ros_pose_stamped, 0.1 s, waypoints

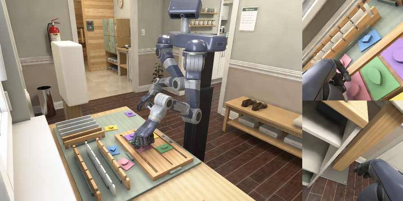R 211 -240 786, 0 0 -100, 100 0 0, 96, tips 15 -12 123, 21 106 124, 4 106 125, -13 107 122, -28 104 102. L 429 405 899, -2 11 -99, -96 -27 -1, 24, tips 17 -19 106, 17 -74 107, 7 -43 73, -10 -39 64, -21 -39 58. Base. Camera 656 1145 1448, -31 -87 -37, -94 33 1
right_pose: {position: {x: 0.2114, y: -0.2400, z: 0.7858}, orientation: {x: -0.708, y: -0.706, z: 0.001, w: 0.001}}
right_gripper: {position: 0.0960}
right_thumb: {thumb_x: 0.0150, thumb_y: -0.0121, thumb_z: 0.1231}
right_index: {index_x: 0.0211, index_y: 0.1057, index_z: 0.1242}
right_middle: {middle_x: 0.0040, middle_y: 0.1063, middle_z: 0.1253}
right_ring: {ring_x: -0.0125, ring_y: 0.1067, ring_z: 0.1216}
right_little: {little_x: -0.0281, little_y: 0.1044, little_z: 0.1022}
left_pose: {position: {x: 0.4286, y: 0.4046, z: 0.8991}, orientation: {x: -0.795, y: 0.605, z: 0.042, w: 0.037}}
left_gripper: {position: 0.0242}
left_thumb: {thumb_x: 0.0165, thumb_y: -0.0194, thumb_z: 0.1064}
left_index: {index_x: 0.0168, index_y: -0.0740, index_z: 0.1074}
left_middle: {middle_x: 0.0066, middle_y: -0.0433, middle_z: 0.0728}
left_ring: {ring_x: -0.0096, ring_y: -0.0392, ring_z: 0.0636}
left_little: {little_x: -0.0211, little_y: -0.0388, little_z: 0.0580}
base: {forward: 0.0000, left: 0.0000, turn_left: 0.000}

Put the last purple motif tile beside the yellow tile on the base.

right_pose: {position: {x: 0.2114, y: -0.2401, z: 0.7858}, orientation: {x: -0.708, y: -0.706, z: -0.001, w: 0.001}}
left_pose: {position: {x: 0.4283, y: 0.4047, z: 0.8990}, orientation: {x: -0.795, y: 0.605, z: 0.042, w: 0.036}}
left_gripper: {position: 0.0252}
left_thumb: {thumb_x: 0.0164, thumb_y: -0.0195, thumb_z: 0.1059}
left_index: {index_x: 0.0169, index_y: -0.0742, index_z: 0.1073}
left_middle: {middle_x: 0.0066, middle_y: -0.0433, middle_z: 0.0740}
left_ring: {ring_x: -0.0096, ring_y: -0.0395, ring_z: 0.0648}
left_little: {little_x: -0.0207, little_y: -0.0388, little_z: 0.0585}
base: {forward: 0.0004, left: -0.0003, turn_left: 0.000}
